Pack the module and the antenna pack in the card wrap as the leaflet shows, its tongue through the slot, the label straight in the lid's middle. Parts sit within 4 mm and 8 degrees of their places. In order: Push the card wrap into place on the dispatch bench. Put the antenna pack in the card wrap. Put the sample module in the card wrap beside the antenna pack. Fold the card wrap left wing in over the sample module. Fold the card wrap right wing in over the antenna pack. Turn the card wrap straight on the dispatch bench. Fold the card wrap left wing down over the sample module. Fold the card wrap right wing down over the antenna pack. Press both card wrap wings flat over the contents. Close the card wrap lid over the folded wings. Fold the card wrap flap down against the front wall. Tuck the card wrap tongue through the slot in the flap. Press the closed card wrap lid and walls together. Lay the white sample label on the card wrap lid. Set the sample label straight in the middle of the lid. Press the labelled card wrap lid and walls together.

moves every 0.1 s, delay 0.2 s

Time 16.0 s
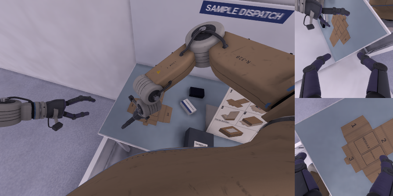C557 R487641313477594525574500567126t500402630i500597632e540547324 L434613311564564542446577464070t500544647i500457647e366554232 E482557

Rt500517513i500484512
Rt500520513i500480512
Rt500515509i500484509
Rt500507504
hold
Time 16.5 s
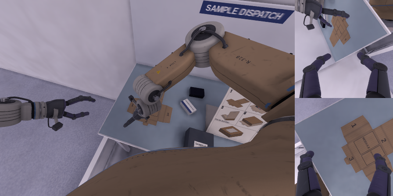C557 R487641314477594525574500567126t500418642i500583642e540547324 L434613311564564542446577464070t500544647i500457647e366554232 E482557

hold
R505502509499507500500t500503500i500497500
R509505520499515499500t500504501i500494502
R512507528498521499500t500502500i500498500
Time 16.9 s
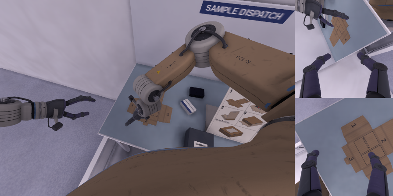C557 R487641313477594525574500568126t500426646i500574646e540547324 L434613311564564542446577464070t500544647i500457647e366554232 E482557

R513509532498524499500
R515510534498526499500
R517510533498526499500t500499500
R519509531499526500500
